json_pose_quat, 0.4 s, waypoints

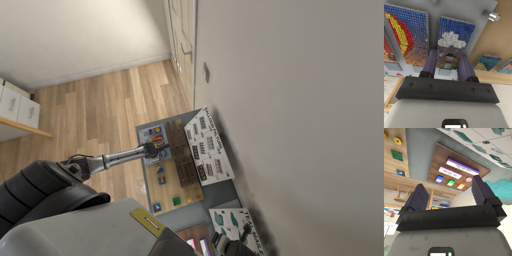R 74 -210 1077, -20 7 -98, -7 -100 -6, 94. L 214 320 855, 0 0 -100, -63 -77 0, 44. Base. Camera 206 31 1795, 30 20 -93, 56 -83 0
{"right": {"position": [0.074, -0.210, 1.077], "rotation": [0.033, -0.994, 0.031, 0.104], "gripper": 0.094}, "left": {"position": [0.214, 0.320, 0.855], "rotation": [0.000, 0.942, -0.336, 0.001], "gripper": 0.044}, "base": [0.000, 0.000, 0.000]}

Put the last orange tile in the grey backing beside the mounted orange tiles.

{"left": {"position": [0.214, 0.319, 0.854], "rotation": [0.000, 0.943, -0.332, 0.001], "gripper": 0.059}}
